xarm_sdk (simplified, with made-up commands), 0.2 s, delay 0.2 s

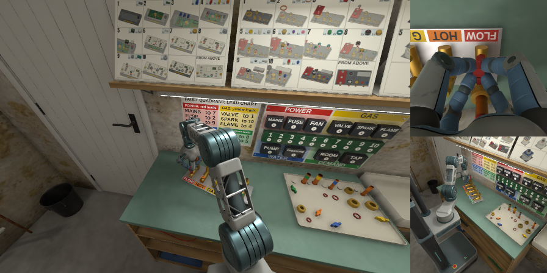R 548 359 98, -1 0 -100, 89 46 -1, 12, tips 0 -15 157, 16 0 157, 0 16 156, -15 0 157. Base. Camera 25 180 735, 78 15 -61, 19 -98 0
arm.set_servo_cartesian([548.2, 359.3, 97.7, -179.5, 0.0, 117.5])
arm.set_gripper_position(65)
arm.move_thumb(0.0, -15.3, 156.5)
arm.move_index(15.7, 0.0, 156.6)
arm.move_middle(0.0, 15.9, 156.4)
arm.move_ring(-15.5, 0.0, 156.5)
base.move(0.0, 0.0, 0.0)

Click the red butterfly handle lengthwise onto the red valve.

arm.set_servo_cartesian([554.1, 362.4, 83.8, -180.1, -0.2, 117.5])
arm.set_gripper_position(0)
arm.move_thumb(0.0, -6.3, 152.0)
arm.move_index(0.2, 0.0, 148.6)
arm.move_middle(0.0, 0.4, 147.4)
arm.move_ring(0.5, 0.0, 147.5)
